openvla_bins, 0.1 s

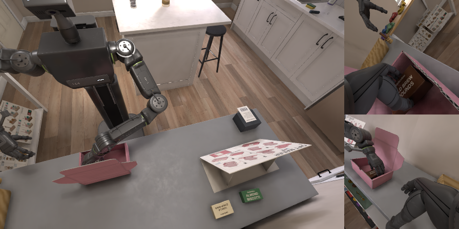R -644 144 699, 26 35 90, 52 73 -43, 77, tips 13 -5 105, 17 84 105, 3 84 106, -11 84 102, -23 84 88. L -392 248 790, -2 69 73, 96 -18 19, 52, tips 12 -8 105, 18 -72 105, 4 -72 105, -11 -72 102, -23 -67 92. Base. Camera 1689, 7 -55 -84

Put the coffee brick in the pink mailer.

128 128 128 128 128 128 243 128 128 128 128 128 128 128 128 128 128 128 128 128 128 128 128 129 130 128 128 128 117 128 137 130 128 123 129 128 126 128 128 127 128 128 127 128 128 128 128
